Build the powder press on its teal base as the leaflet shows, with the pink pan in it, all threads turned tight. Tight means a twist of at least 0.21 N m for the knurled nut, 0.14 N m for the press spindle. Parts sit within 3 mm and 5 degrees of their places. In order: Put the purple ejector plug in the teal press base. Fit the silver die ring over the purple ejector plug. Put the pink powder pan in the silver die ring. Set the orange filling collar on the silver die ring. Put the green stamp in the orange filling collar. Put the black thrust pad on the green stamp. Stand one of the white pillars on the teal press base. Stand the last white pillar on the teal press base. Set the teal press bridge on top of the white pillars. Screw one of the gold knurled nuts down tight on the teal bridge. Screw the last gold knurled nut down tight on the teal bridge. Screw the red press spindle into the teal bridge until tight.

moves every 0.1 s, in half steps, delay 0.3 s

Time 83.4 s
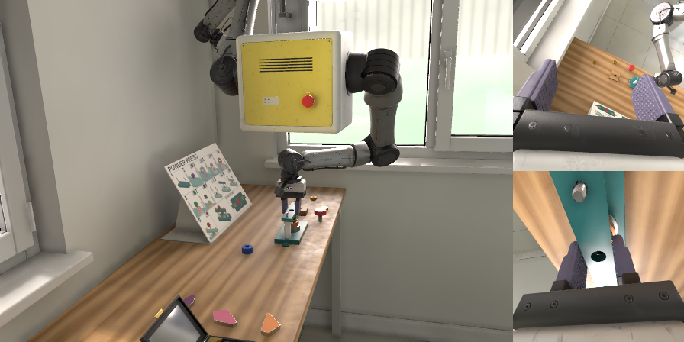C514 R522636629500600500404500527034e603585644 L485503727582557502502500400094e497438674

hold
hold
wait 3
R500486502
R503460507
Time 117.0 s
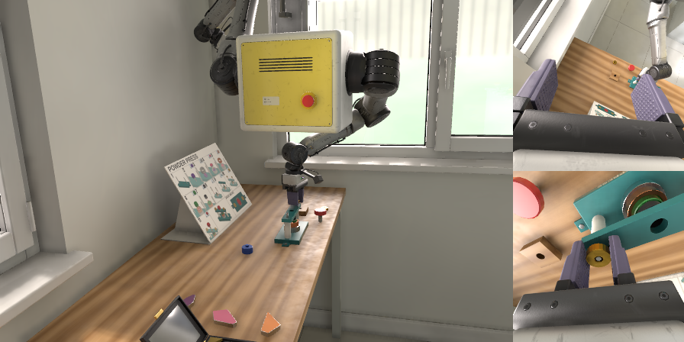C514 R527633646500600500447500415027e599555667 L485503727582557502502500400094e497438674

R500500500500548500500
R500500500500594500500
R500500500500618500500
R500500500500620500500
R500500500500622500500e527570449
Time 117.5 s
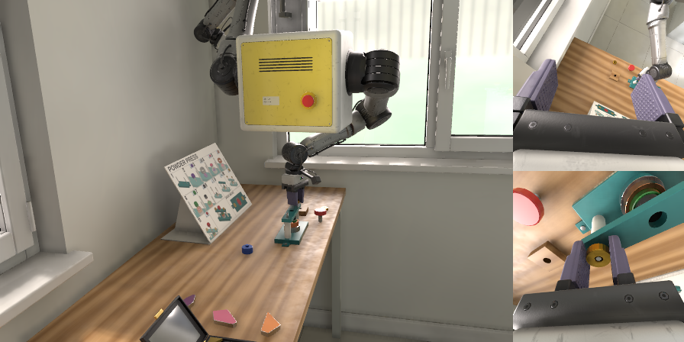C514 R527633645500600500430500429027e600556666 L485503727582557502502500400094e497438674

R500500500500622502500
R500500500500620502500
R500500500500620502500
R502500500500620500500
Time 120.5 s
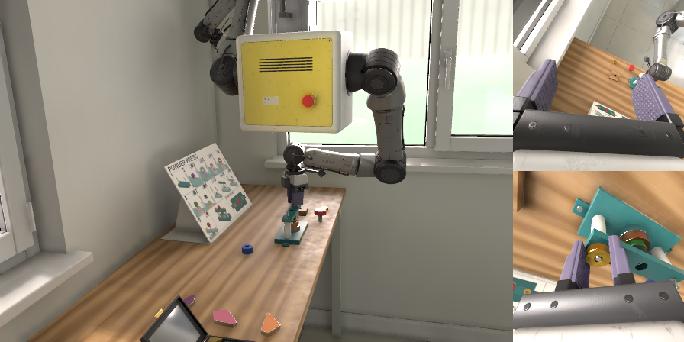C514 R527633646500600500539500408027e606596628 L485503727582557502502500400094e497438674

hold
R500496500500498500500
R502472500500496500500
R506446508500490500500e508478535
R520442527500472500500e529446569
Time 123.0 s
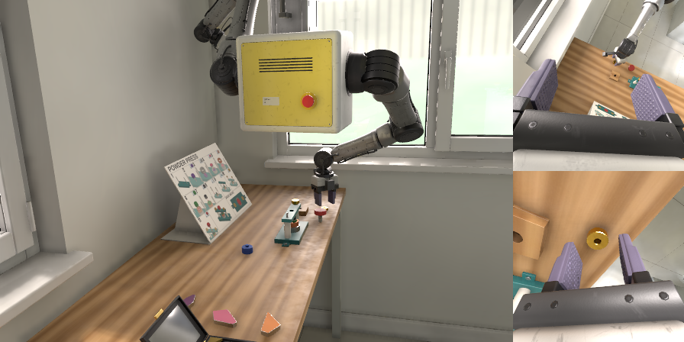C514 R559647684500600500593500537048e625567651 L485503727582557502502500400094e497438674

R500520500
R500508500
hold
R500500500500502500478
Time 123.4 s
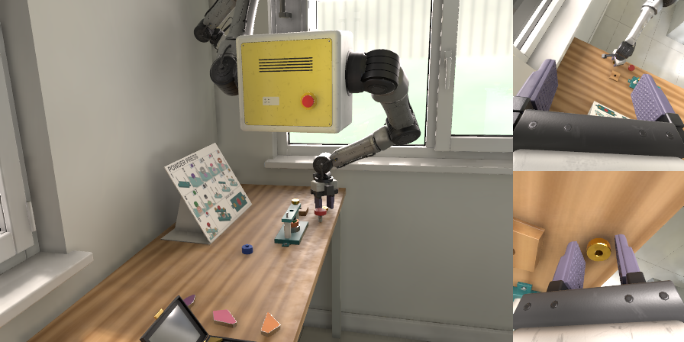C514 R558653685500600500593499537040e622569651 L485503727582557502502500400094e497438674

hold
hold
hold
hold
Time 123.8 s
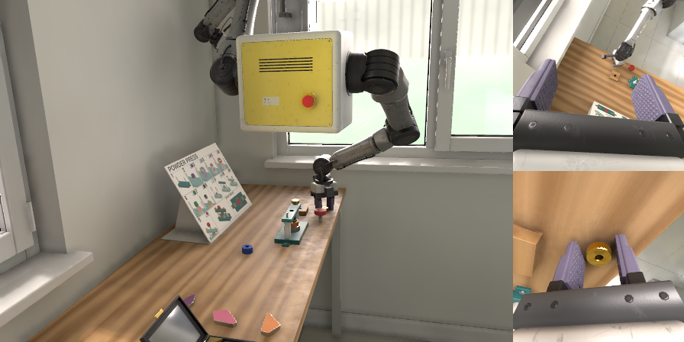C514 R558654685500600500593500537040e622570651 L485503727582557502502500400094e497438674

hold
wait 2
R499468496500494500500
R494438490500486500500
R487424476500458500500
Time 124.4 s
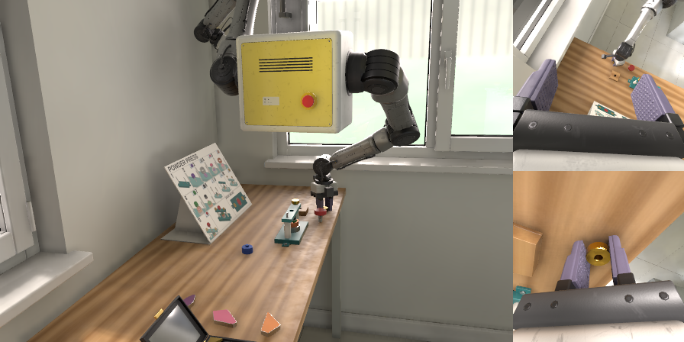C514 R558654685500600500593499537027e622570651 L485503727582557502502500400094e497438674

R478432462498430500500
R474446453498412500500e501448531
R474460455498408501500e493452531
R475468457500406502500e487456530
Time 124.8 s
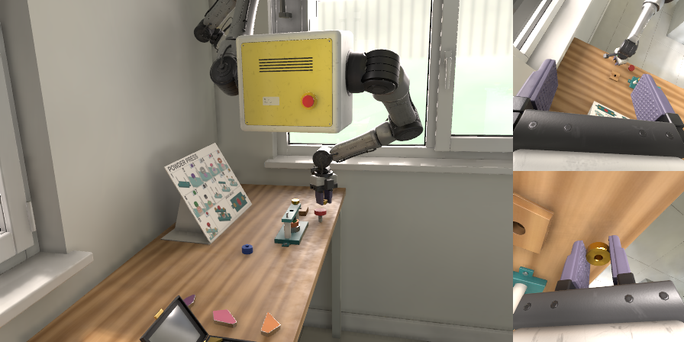C514 R557645682500600501587499548027e625564653 L486503727582557502502500400094e497438674

R476472455500406500500
R476474453500406500500
R474476453498406500500
R474478455498406500500
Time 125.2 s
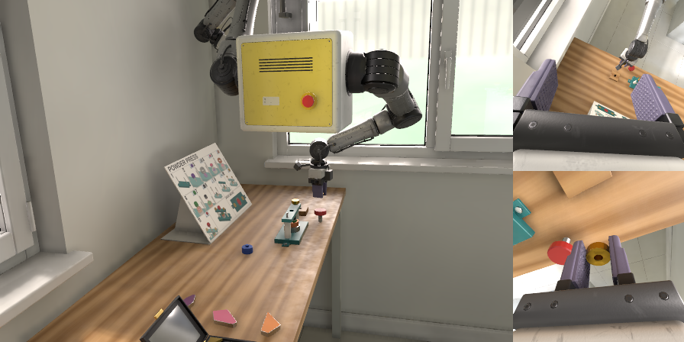C514 R552635673500600500541500591027e624554659 L485503727582557502502500400094e497438674

R472480454500406500500e460458531
R472482452500406500500
R474482453500406500500
R475482451498406500500
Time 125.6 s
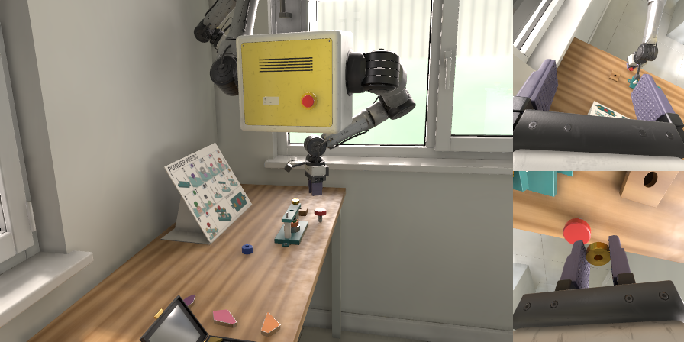C514 R546630664500600500475500597027e619547664 L485503727582557502502500400094e497438674

R473484450498406500500
R473486450500406500500e456490514
R473486450500406500500e472514504
R473488450498406500500e482534496
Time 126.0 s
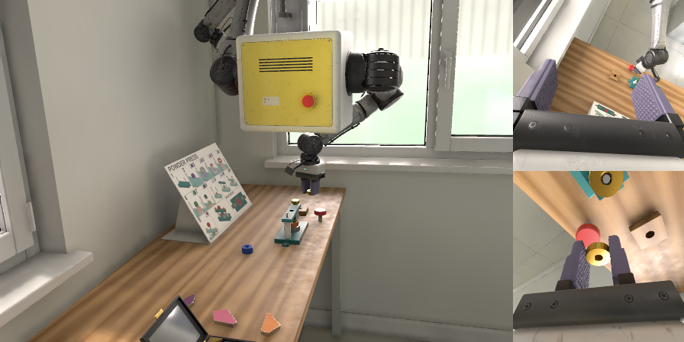C514 R541627654500600500420500560027e609539670 L485503727582557502502500400094e497438674

R470488452500406500500e485542492
R471492450500406502500e484546490
R471492448500406502500e480550487
R473494450500406500500e477550486
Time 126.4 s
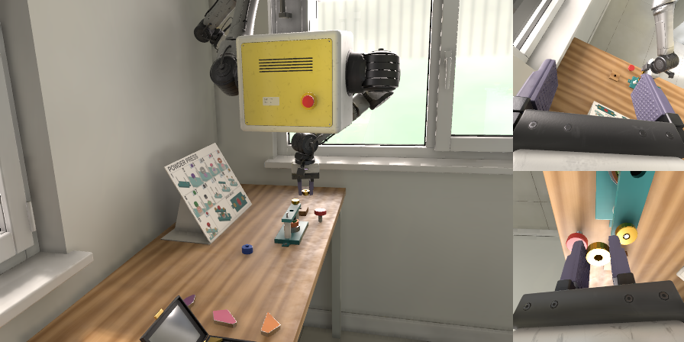C514 R535624643500600500400500497027e602540672 L486503727582557502502500400094e497438674

R473494450500406500500e478558480
R471496450500406500500e479566475
R470498446500406500500e477574468
R465504438500408500500e460570468
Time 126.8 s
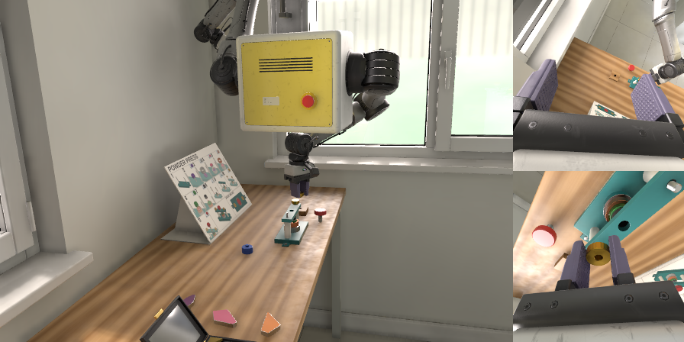C514 R529622633500600500424500435027e598550669 L485503727582557502502500400094e497438674

R463510432500416500500e448560469
R467522441500444500500e455556467
R477530458500472500500e476554463
R489522479e492538473
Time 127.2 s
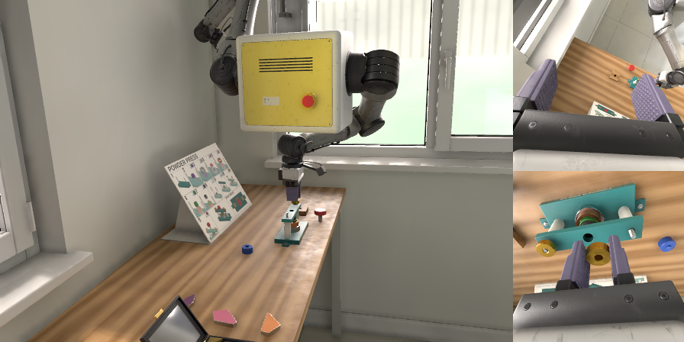C514 R523622622500600500480500402027e592564664 L486503727582557502502500400094e497438674

hold
R500500500
hold
hold
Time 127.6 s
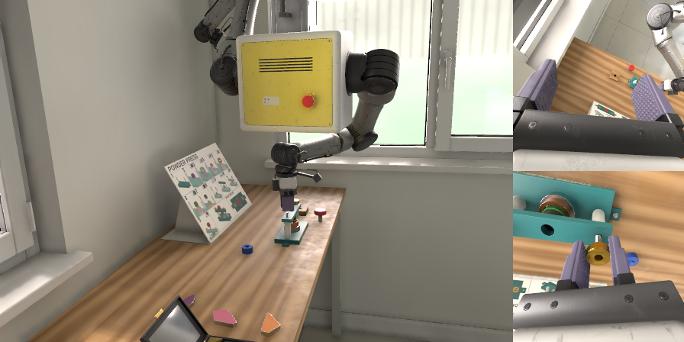C514 R518627612500600500507500400027e586574657 L485503727582557502502500400094e497438674

R500504500
R501508502
R502512500
R500512500
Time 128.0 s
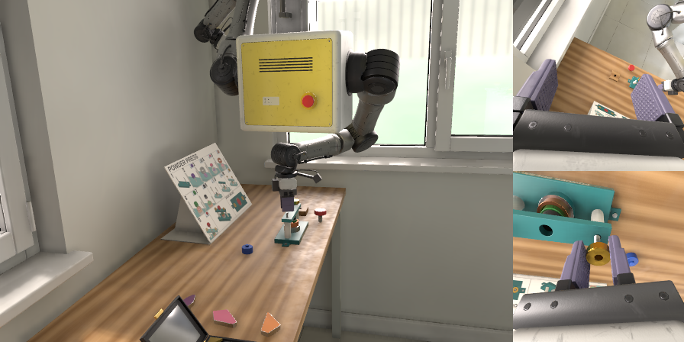C514 R518627612500600500506500400027e586575657 L485503727582557502502500400094e497438674

R498512500
R500512500
R502512499
R502512499
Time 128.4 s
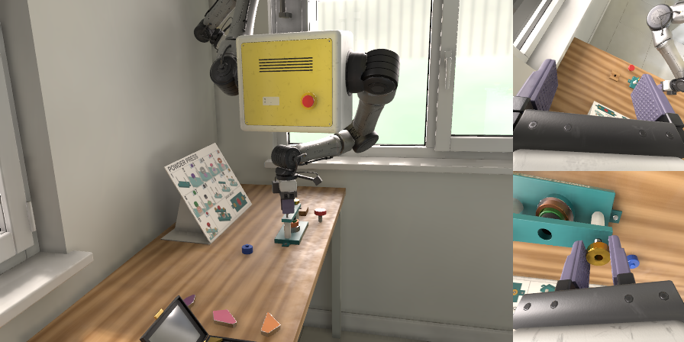C514 R518629613500600500506500400027e586575656 L485503727582557502502500400094e497438674

hold
hold
R502502499500500500500
hold
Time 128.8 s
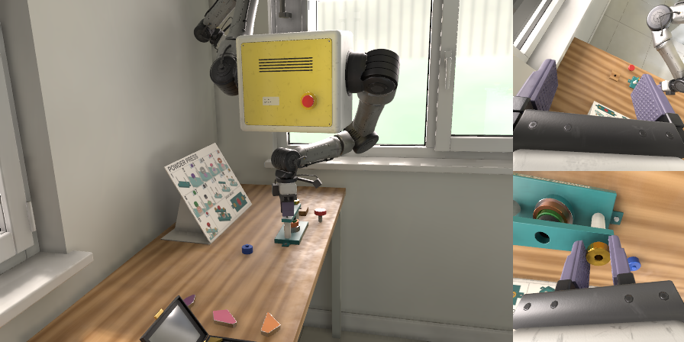C514 R518631613500600500506500400027e587576656 L485503727582557502502500400094e497438674

hold
R500502498500548500500e521534472
R500502500500598500500
R500502500500626500500e543576422
R500502500498628500500
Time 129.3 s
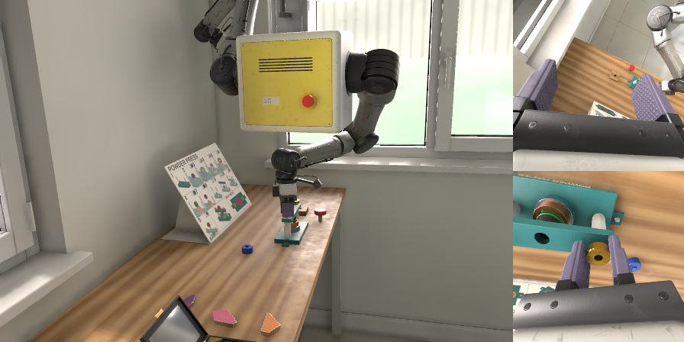C514 R518631613500600500505500400027e587576656 L485503727582557502502500400094e497438674

R500502500498626500500e532568409
R500502500500622500500e522554423
R500502500500622500500e511530453
R500502500500622500500e505512481
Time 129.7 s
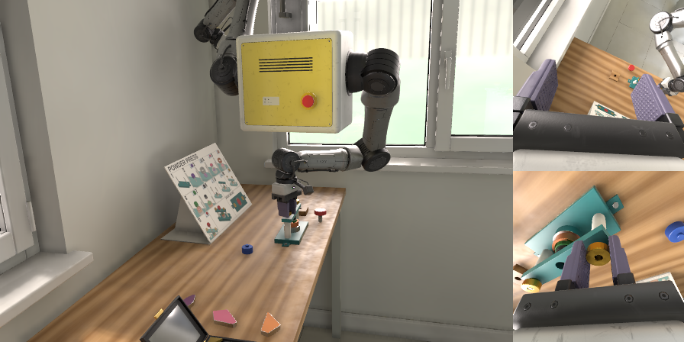C514 R518632613500600500428500431027e594589643 L485503727582557502502500400094e497438674

R500502500500622500500e504504493
R500502500500620500500e503504497
R500502500500620500500e503504497
R500502500500622500500e503502497
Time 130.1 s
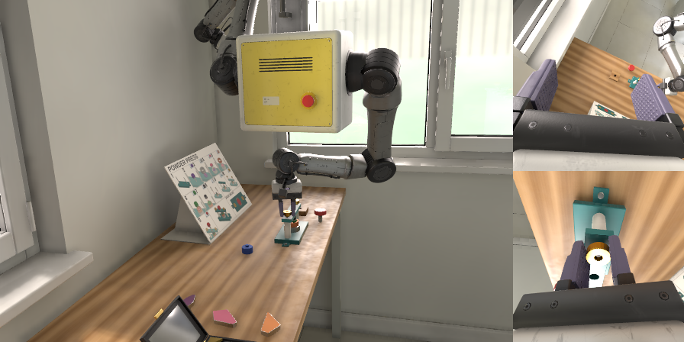C514 R518632613500600500400500510027e596596632 L485503727582557502502500400094e497438674

R500502500500622500500e503502497
R500502500500620500500e502502499
R500502500500620500500e502502499
R500502500500620500500e502500499
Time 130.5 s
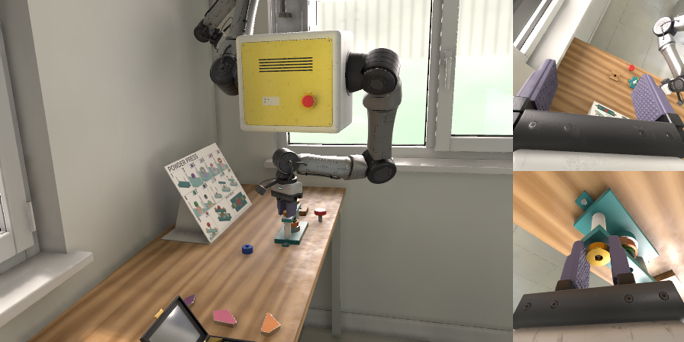C514 R518632613500600500442500581027e596597631 L485503727582557502502500400094e497438674

R500502500500620500500e502500500
R500502500500620500500e501498504
R500502500500620500500e501498504
R500502500500620500500e501498502
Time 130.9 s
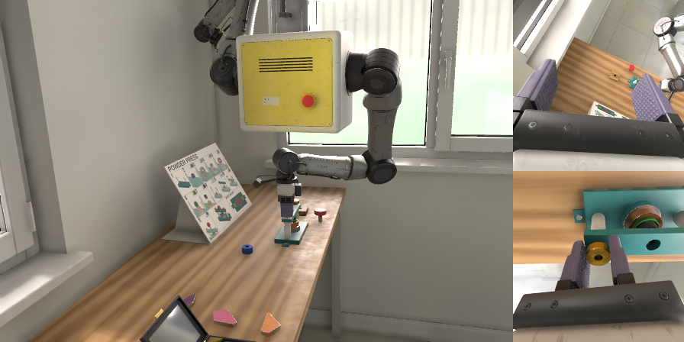C514 R518632613500600500522500597027e597597631 L485503727582557502502500400094e497438674

R500502500500620500500e502500500
R500502500500620500500e500502498
R500502500500620500500e501502496
R500502500500620500500e501504494
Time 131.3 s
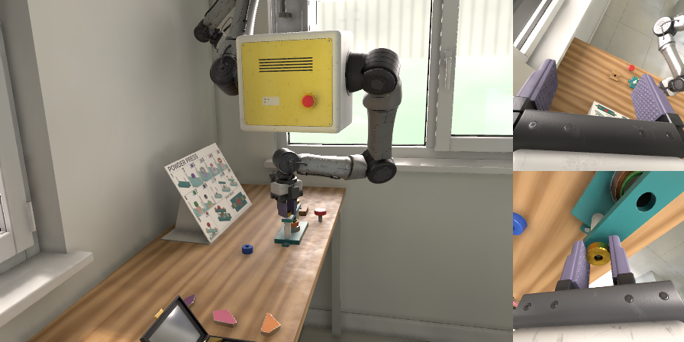C514 R518632613500600500588500548027e597596631 L485503727582557502502500400094e497438674

R500502500500616500500e504514476
R500502500500594500500e503512478
R500502500500564500511e504508484
R500502500500532500500
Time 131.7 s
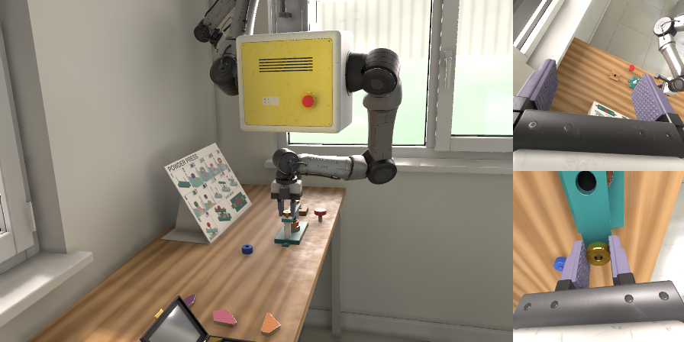C514 R518632613500600500594500466027e597597631 L485503727582557502502500400094e497438674

R500502500500512500500
hold
R500500500500492500500
R500500500500450500500
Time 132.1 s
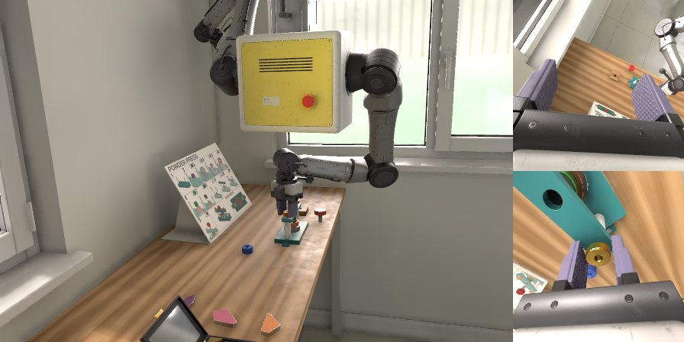C514 R518632613500600500573500432037e597599627 L485503727582557502502500400094e497438674

R500500500500404500500e487452579
R500498502500378500500
R500498502500374500500
R500500498500374500500
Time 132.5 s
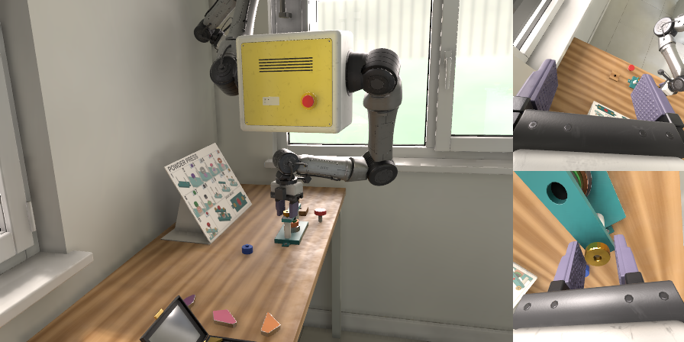C514 R518632612500600500586500450038e597598629 L485503727582557502502500400094e497438674

R502500500500376500500e461426579
R500500500498378500500
R500500500498380500500e472452541
R500500500500380500500e491484510
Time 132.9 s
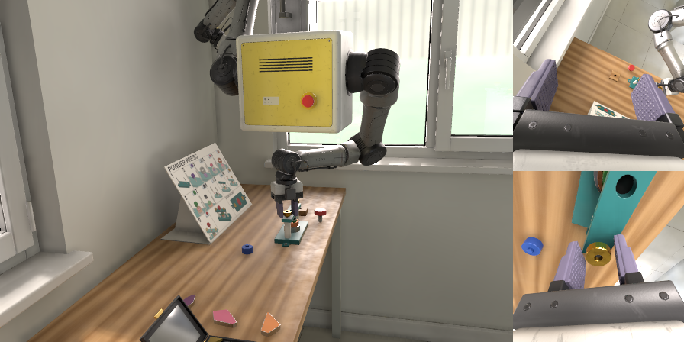C514 R518632613500600501593500536038e591585648 L486503727582557502502500400094e497438674

R502500499500380500500e505504497
R500500500500380500500e505508495
R500500500500380500500e500498502
R500500500500380500500e497496503
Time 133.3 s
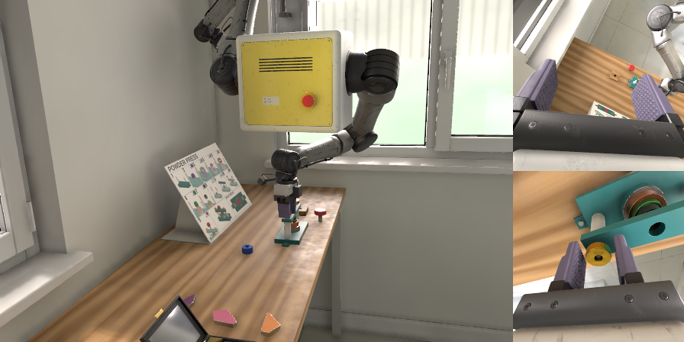C514 R518632613500600500534500594038e586574657 L486503727582557502502500400094e497438674

R500500502500380500500e500500500
R500500500500380500500e503506497
R500500500500380500500e500498502
R500500500500380500500e497496503
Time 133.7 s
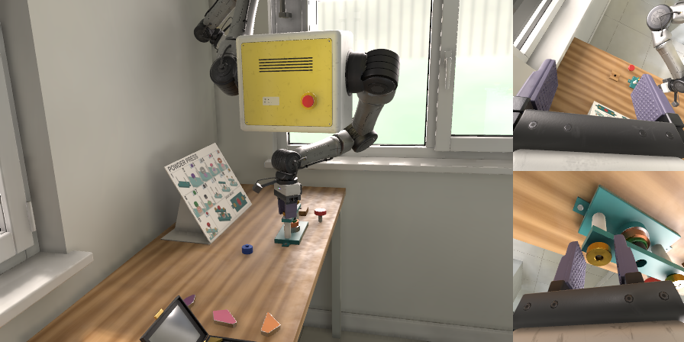C514 R518632613500600500452500588038e586575657 L485503727582557502502500400094e497438674

R500500502500380500500e500498500
R500500500500380500500e503504497
R500500498500380500500e503504497
R500500500500380500500e498498501
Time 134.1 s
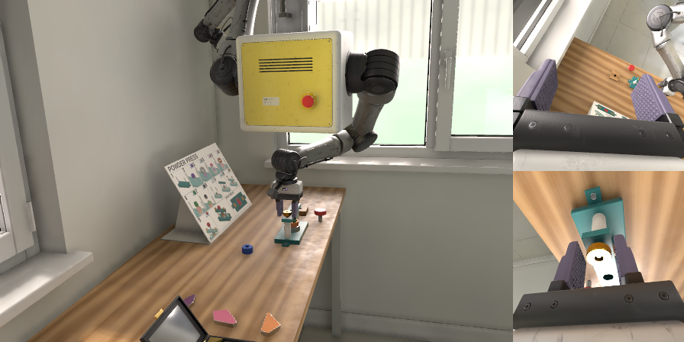C514 R518632613500600500402500522038e586574657 L485503727582557502502500400094e497438674

R500500500500380500500e497496503
R500500502500388500500e500502498
R500500500500412500500e509514490
R500500500500442500480e512518484
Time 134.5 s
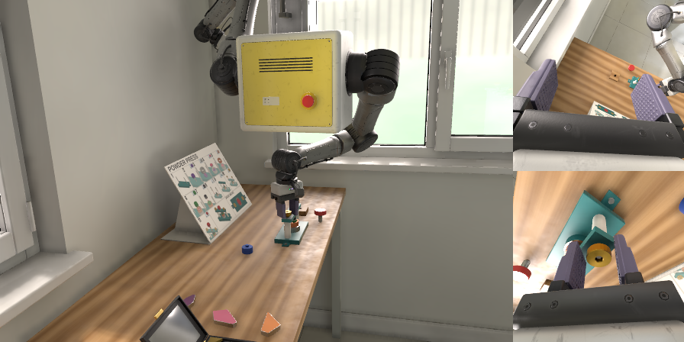C514 R518632613500600500419500441038e586575657 L485503727582557502502500400094e497438674

R500500498500472500500
hold
R500500500
hold
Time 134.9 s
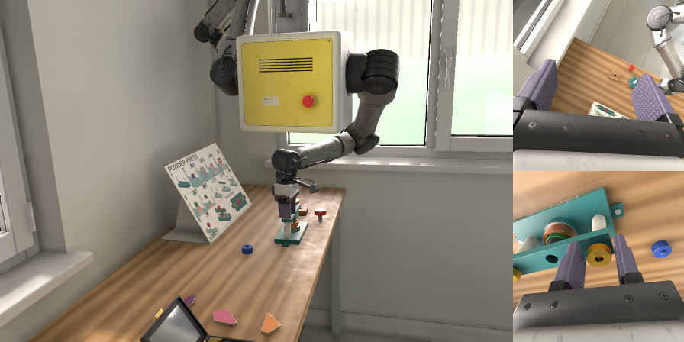C514 R518632613500600500462500407038e587576656 L485503727582557502502500400094e497438674

hold
hold
hold
hold
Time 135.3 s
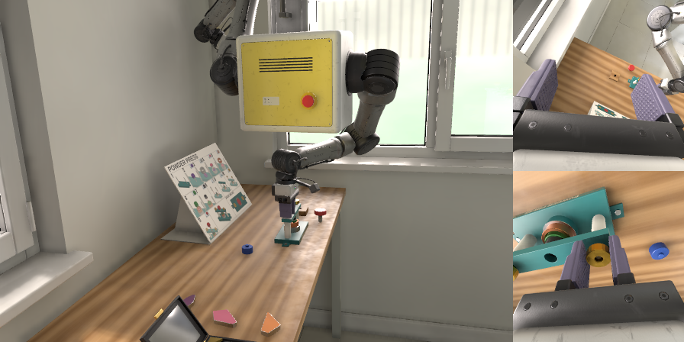C514 R518632613500600500464500407027e587577655 L485503727582557502502500400094e497438674

hold
R500500500500550500500
R498500500500600500500e537562441
R498500500500626500500
R498500500500626500500e537572414
R500500502500624500500
R500500502500622500500
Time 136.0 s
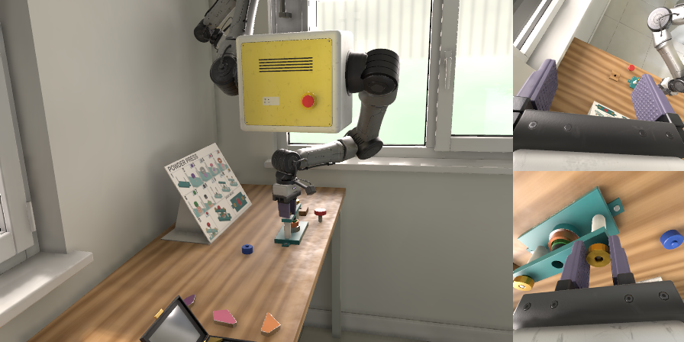C514 R518632613500600500435500424027e590582650 L485503727582557502502500400094e497438674

R500500502500620500500e511530453
R500500502500620500500e504510484
R501500502500620500500e502502499
R502500500500620500500e503502497
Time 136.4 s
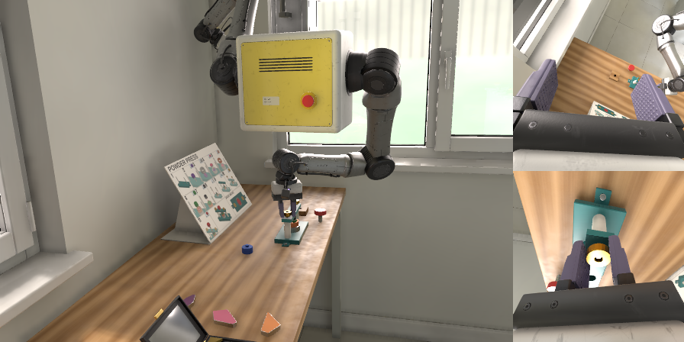C514 R518632613500600500400500501027e596595633 L485503727582557502502500400094e497438674

R502500500500620500500e501496506
R502500500500620500500e500494510
R502500500500618500500e500496508
R502500500500618500500e502500500
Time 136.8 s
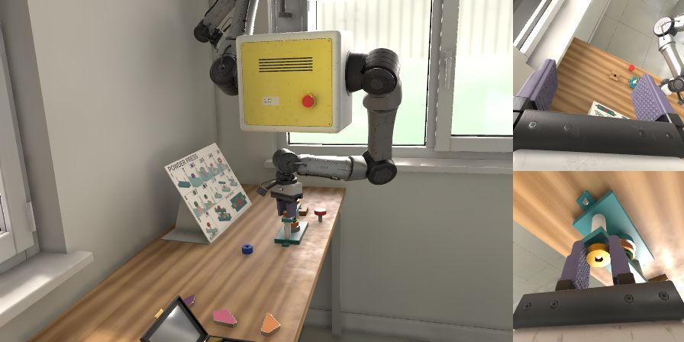C514 R518632613500600500435500576027e597597630 L485503727582557502502500400094e497438674

R502500500500620500500e502502499
R502500499500620500500e501502496
R502500499500620500500e501502496
R502500499500620500500e501502496
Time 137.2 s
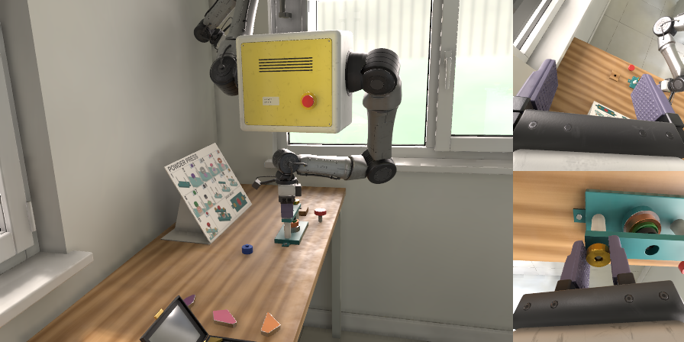C514 R517632613500600500514500599027e597597631 L485503727582557502502500400094e497438674

R502500499500620500500e500502498
R502500499498620500500e500500498
R500500498498620500500e500500498
R500500498500620500500e500500498
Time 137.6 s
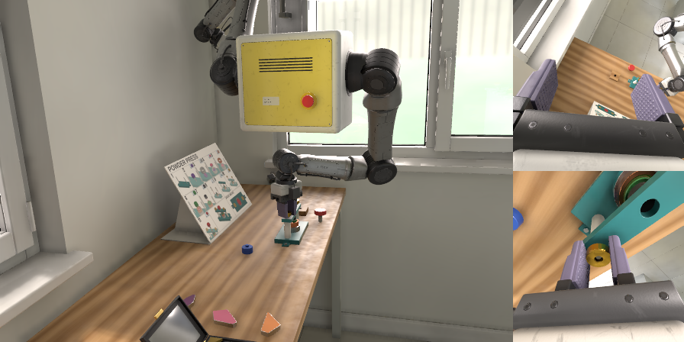C514 R518632613500600500584500555027e597597630 L485503727582557502502500400094e497438674

R500500498500614500500e501508486
R500500498500590500500e502506490
R500500498500560500511e502506492
R500500498500530500500
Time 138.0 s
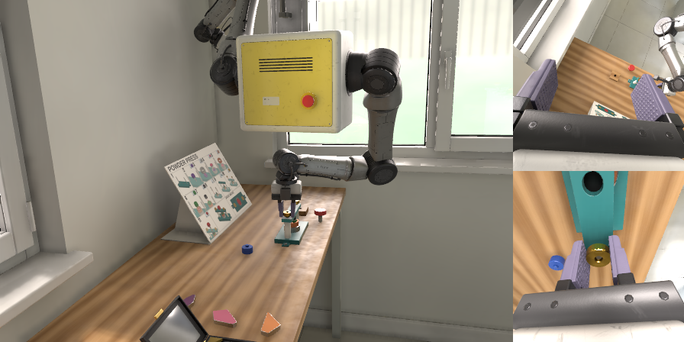C514 R518632613500600500596500473027e597597630 L486503727582557502502500400094e497438674

hold
hold
hold
hold
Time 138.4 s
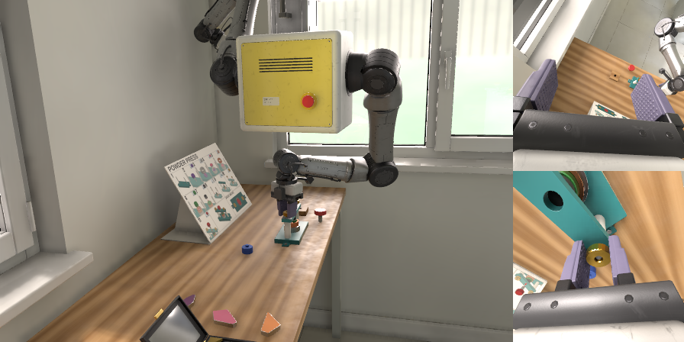C514 R518632613500600500573500432027e597599628 L485503727582557502502500400094e497438674

R500500500500488500500
R498500500500446500500
R498500501500402500500
R500500502500378500500e478436593
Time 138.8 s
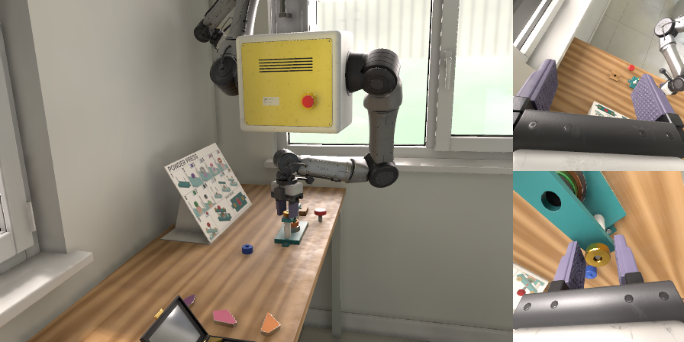C514 R518632613500600500573500432038e597599627 L485503727582557502502500400094e497438674

R502500500500374500500
R502498500500374500500
R500498500498376500500e459426577
R500500500498378500500e461436561
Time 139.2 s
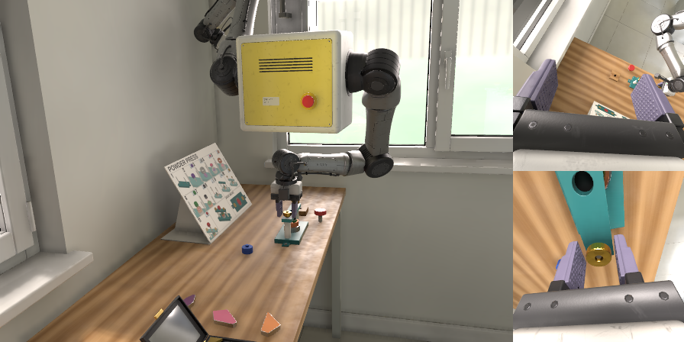C514 R518632613500600501598500483038e594591640 L485503727582557502502500400094e497438674

R500500500500380500500e479466530
R500500498500380500500e491486512
R500500498500380500500e497496503
R500500502500380500500e500500500
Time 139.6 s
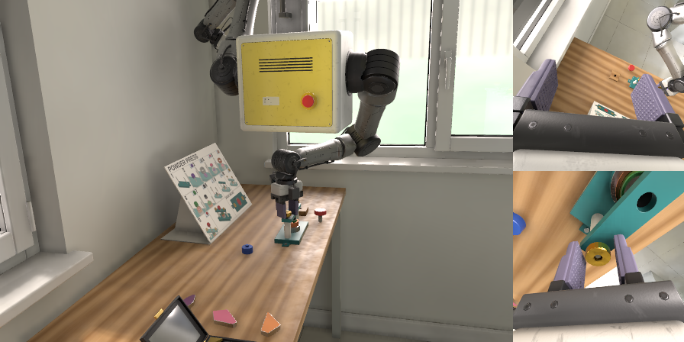C514 R518632613500600500576500565038e587577655 L485503727582557502502500400094e497438674

R500500502500380500500e505504495
R500500500500380500500e503504497
R500500500500380500500e498498501
R500500500500380500500e497496503
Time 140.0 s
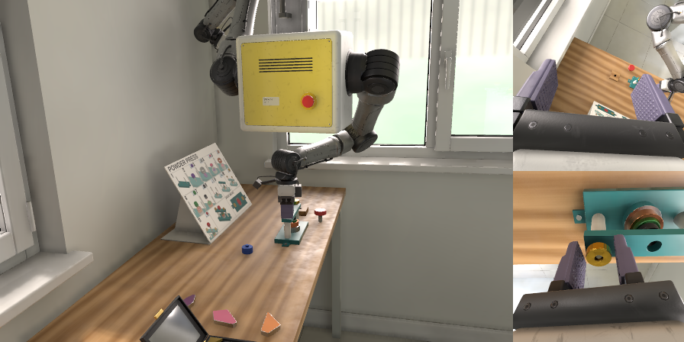C514 R518632613500600500501500600038e586575657 L485503727582557502502500400094e497438674

R500500500500380500500e500500500
R500500500500380500500e503504497
R500500500500380500500e502502499
R500500500500380500500e497496503
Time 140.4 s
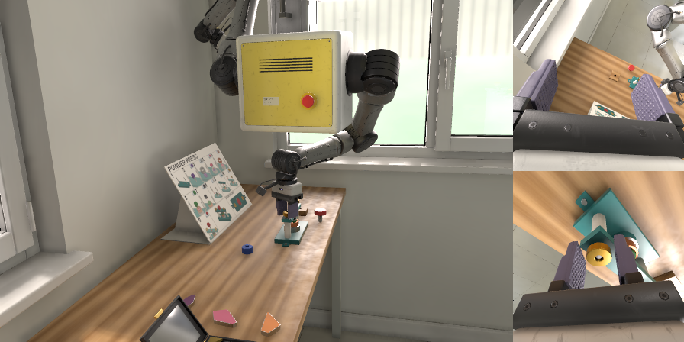C514 R518632613500600500425500566038e586575657 L485503727582557502502500400094e497438674

R500500500500382500500e498498501
R500500500500380500500e500502498
R500500500500380500500e500500500
R500500500500390500500e500498502
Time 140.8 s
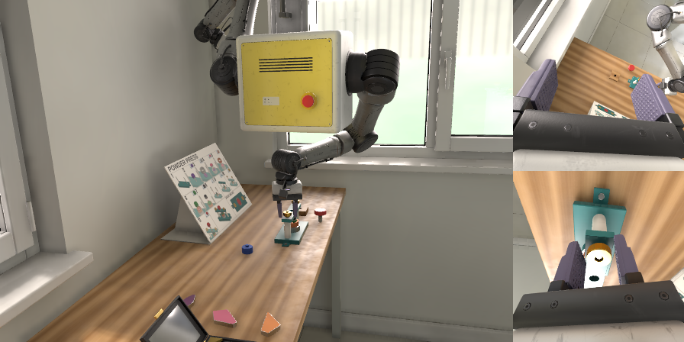C514 R518632613500600500401500488038e586575657 L485503727582557502502500400094e497438674

R500500500500416500500e506508493
R500500500500446500480e511516488
R500500500500474500500
hold
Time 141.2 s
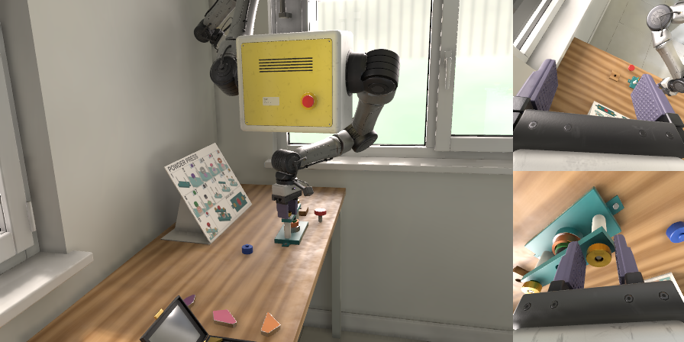C514 R518632613500600500442500419038e586574657 L485503727582557502502500400094e497438674

hold
hold
hold
hold
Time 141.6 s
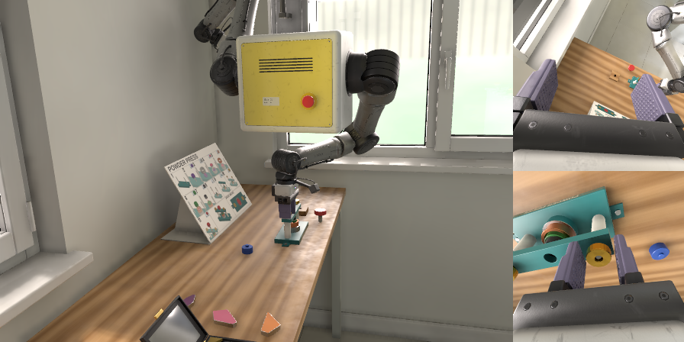C514 R518632613500600500464500407037e587576656 L485503727582557502502500400094e497438674

hold
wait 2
R500500500500550500500e521532470
R500500500500600500500
R500500500500624500500e543574422
